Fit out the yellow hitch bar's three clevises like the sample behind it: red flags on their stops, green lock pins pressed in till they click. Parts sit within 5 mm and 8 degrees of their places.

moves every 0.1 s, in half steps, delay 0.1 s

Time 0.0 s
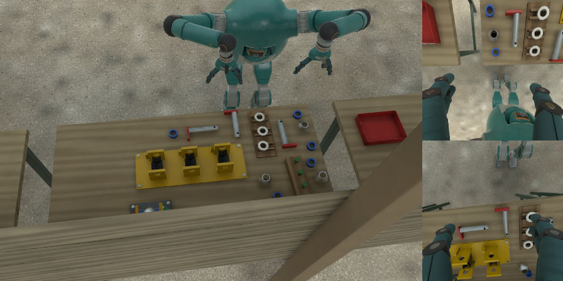C561 R524832516500600500600500505126t500425646i512574647m488574647e467794560 L620817519501600499400501495126t500575645i512426647m488426647e670787567

hold
R500494500e498508491 L500494500e502504493
R501480501e498514480 L500480503e502508482
R500462503e498510474 L500462503499500499500e501500477
R500448503497500500500e503500476 L500448503497500500500e497484484
R500442503e508492479 L500442503e493468495
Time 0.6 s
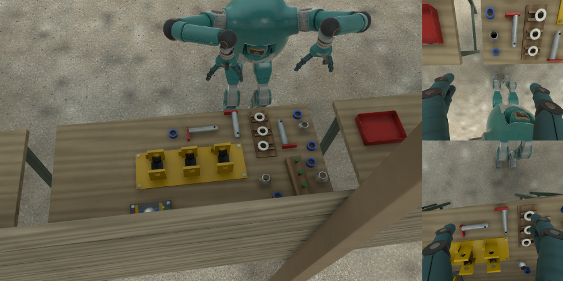C561 R524825517501600499600499505126t500425646i512574647m488574647e467796557 L620810519501600498400501495126t500575645i512426647m488426647e670788564

R500452503e508486485 L501452501e493462501
R500456500e508478490 L500454503e494456505
R500460500e507472496 L499458501e497456508
R500458500e507464502 L500456500e494456508
R500460500e507460507 L501460499e494458508
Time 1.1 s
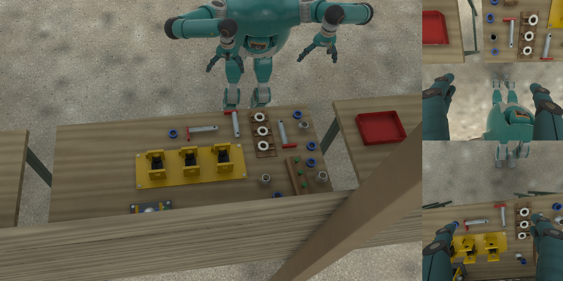C561 R524812517501600498600499505126t500425646i512574647m488574647e469791553 L620797520500600498400500495126t500575645i512426647m488426647e668777564

R500474497e505464509 L502474496e495464507
R500496494503500500500e503478506 L500496492503500500500e498478504
R500506494 L500508492
R502508496
hold
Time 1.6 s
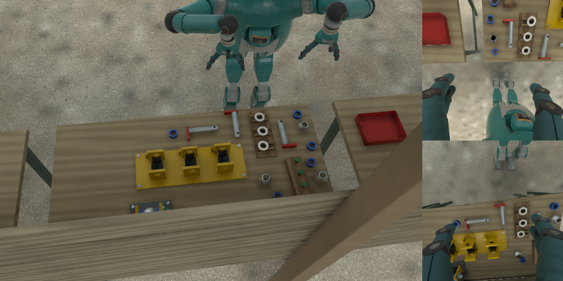C561 R524809516501600500600500505126t500425646i512574647m488574647e470784555 L620794519500600500400500495126t500575645i512426647m488426647e667770566

hold
R503494503500502500500t500501500i500499500m500499500
R521492500497514497500t500509500i500491500m500491500e506488500
R550486498492528491500t500512500i500488500m500488500e514482498
R591484499484550485500t500511500i500489500m500489500e529478490
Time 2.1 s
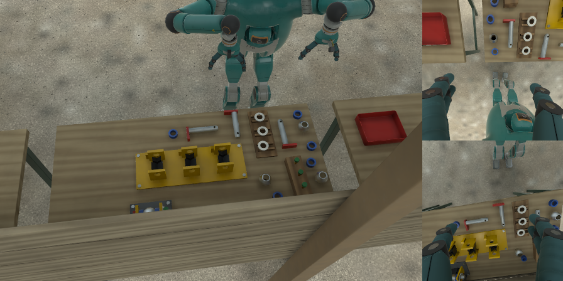C561 R527807516502600498600498498121t500430646i512568647m488568647e471784555 L620793519500600499400500495126t500575645i512426647m488426647e668770565

R626490499480570478500t500508499i500490499m500490499e546476483
R638500497482578474500t500507500i500489500m500489500e553482479
R635514497485576468500t500506500i500489500m500489500e551490479
R630532498486574464500t500506500i500488500m500488500e549498480
R628542498488572460500t500507500i500489500m500489500e551500479
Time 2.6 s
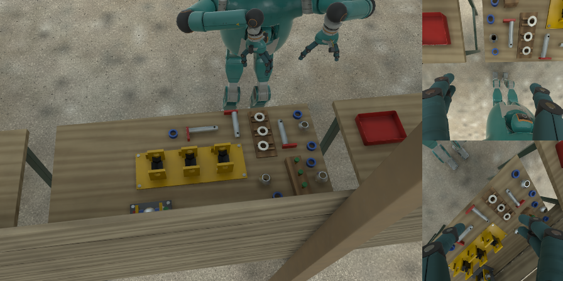C561 R560808515517596477577473442091t500443646i512551647m488551647e483779550 L620794519500600499400500495126t500575645i512426647m488426647e668770566

R626558499490574456500t500508500i500496500m500496500
R623572499493574450500t500508500i500495500m500495500
R612586499496570447500t500509500
R599598497498566448500t500500499
R587608497501562445500t500511499i500488499m500488499
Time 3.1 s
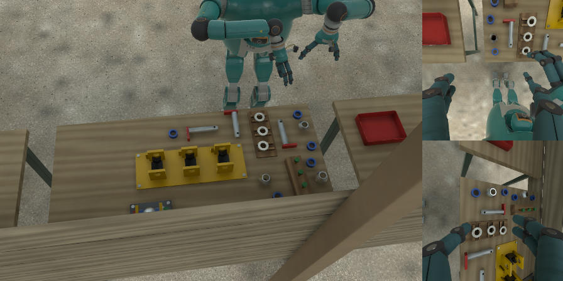C561 R593826514532583455509450414070t500455646i512542647m488542647e498783543 L620793519500600499400500495126t500575645i512426647m488426647e667770565

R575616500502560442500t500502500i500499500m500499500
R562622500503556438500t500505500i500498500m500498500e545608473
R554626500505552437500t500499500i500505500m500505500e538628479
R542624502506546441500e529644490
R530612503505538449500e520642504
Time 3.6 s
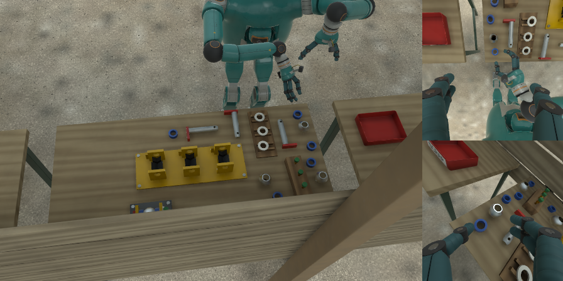C561 R611857513545565438443468425063t500459645i512539647m488539647e511808536 L620793519500600499400500495126t500575645i512426647m488426647e667770565

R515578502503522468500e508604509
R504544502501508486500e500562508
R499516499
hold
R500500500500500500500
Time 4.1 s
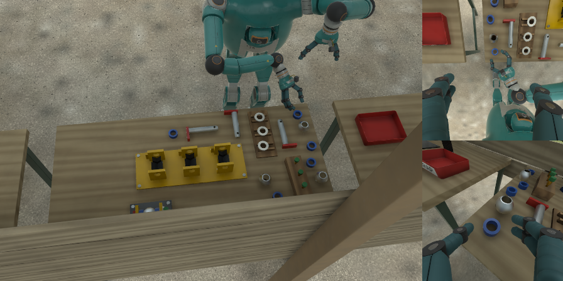C561 R614872514548557433428482433065t500458645i512540646m488540646e513831537 L620793519500600499400500495126t500575645i512426647m488426647e667770565

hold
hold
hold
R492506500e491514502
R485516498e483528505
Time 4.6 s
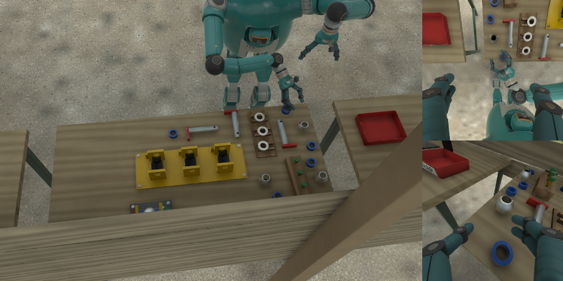C561 R614872514548557433428483433065t500458645i512541646m488541646e513831537 L620793519500600499400500495126t500575645i512426647m488426647e668770565

R483530493e482544510
R491538490e486554515
R501540486e495558518
R508538485e502554520
R508526490e503542516
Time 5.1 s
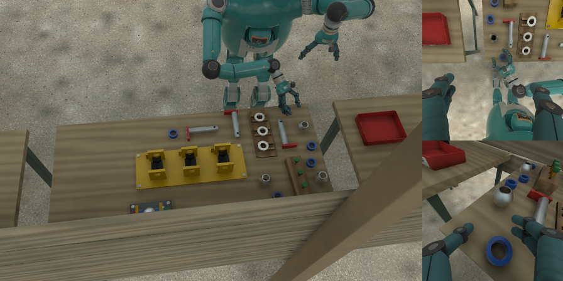C561 R612881511548557433428483433065t500458645i512541646m488541646e510845541 L620793519500600499400500495126t500575645i512426647m488426647e667770565

R503514494e502528511
R501508499e501516507
hold
hold
hold
R497488506e497510503
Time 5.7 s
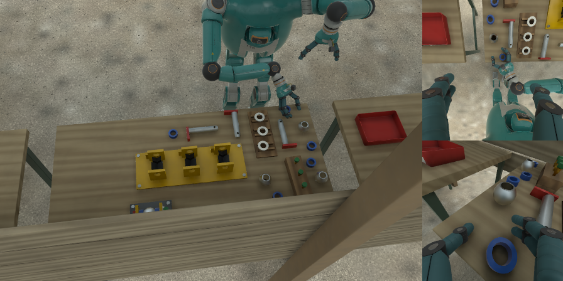C561 R612883510548557433428482433065t500458645i512541646m488541646e510849543 L620793519500600499400500495126t500575645i512426647m488426647e668770565

R492476510e495516507
R488464516e491506502
R485454519e492488497
R486458518e493484493
R491468514e497486494
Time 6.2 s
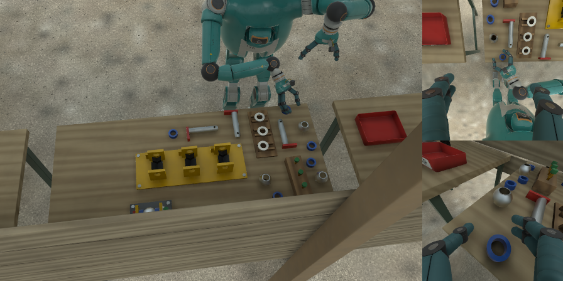C561 R610876513548557433428483433065t500458645i512541646m488541646e508850543 L620793519500600499400500495126t500575645i512426647m488426647e667770565

R495486507
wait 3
R500500500
hold
hold
R488490505
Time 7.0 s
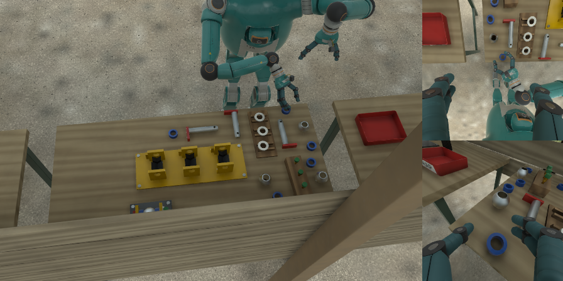C561 R609872515548557433428482433065t500458645i512541646m488541646e508848542 L620793519500600499400500495126t500575645i512426647m488426647e667770565

R477484510
R464488519
R458498522
R468510515e471504507
R485518508e486504505
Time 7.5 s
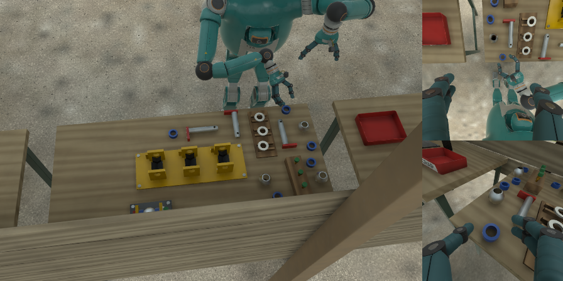C561 R601870519548557433428482433065t500458645i512541646m488541646e502848543 L620793519500600499400500495126t500575645i512426647m488426647e667770565

hold
R500506500
hold
hold
hold
R503510494
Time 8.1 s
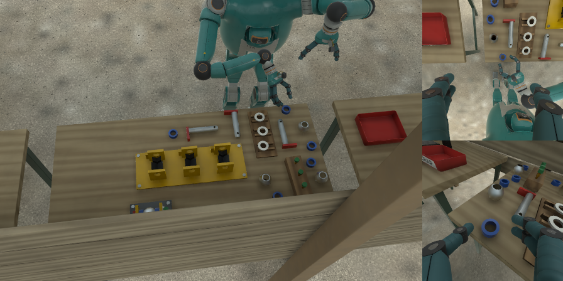C561 R600872519548557433428482433065t500458645i512541646m488541646e500849544 L620793519500600499400500495126t500575645i512426647m488426647e667770565

R506520489
R511530485
R514536482
R512536484
R508530488e506508503
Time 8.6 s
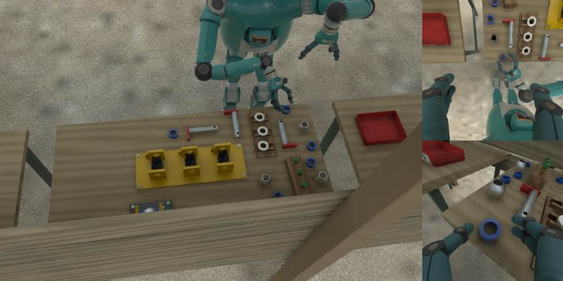C561 R603879516548557433428482433065t500458645i512541646m488541646e501852545 L620793519500600499400500495126t500575645i512426647m488426647e667770565

R505522493
R503512494
R501506499
hold
R500500500
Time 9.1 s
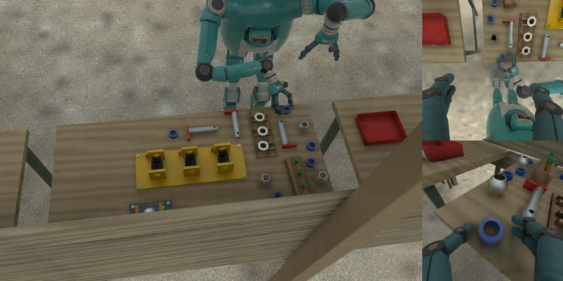C561 R604883514548557433428482433065t500458645i512541646m488541646e501854546 L620793519500600499400500495126t500575645i512426647m488426647e667770565

hold
Rt500509500m500491500
Rt500513500m500490501
Rm500490501
Rm500490500
Rt500504500m500489500
Rt500502500m500490499
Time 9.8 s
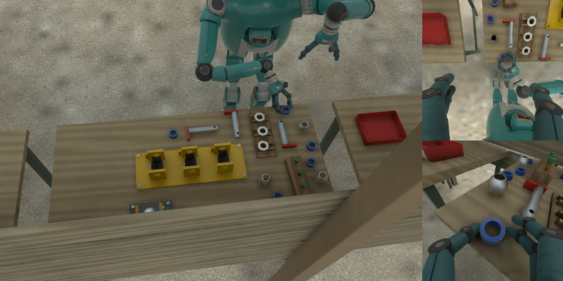C561 R604883514548557433428482433047t500470645i512541646m488528647e501854546 L620793519500600499400500495126t500575645i512426647m488426647e667770565

Rt500502500m500489499
Rt500503500m500489498
Rt500505499
Rt500507499m500490498
Rt500508498
Rt500510497
hold
